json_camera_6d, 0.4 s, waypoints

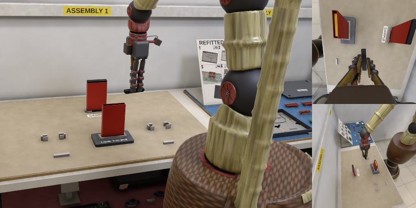R -80 -69 1465, -8 91 40, -48 -39 79, 15. Base. Camera 705, 8 -91 -40
{"arm": {"position": [-0.080, -0.069, 1.465], "rotation": [-0.876, 0.128, -0.465, -0.475, -0.393, 0.787], "gripper": 0.015}, "base": [0.000, 0.000, 0.000]}

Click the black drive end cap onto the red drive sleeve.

{"arm": {"position": [-0.120, -0.056, 1.376], "rotation": [-0.924, 0.081, -0.373, -0.374, -0.397, 0.839], "gripper": 0.000}, "base": [0.000, 0.000, 0.000]}
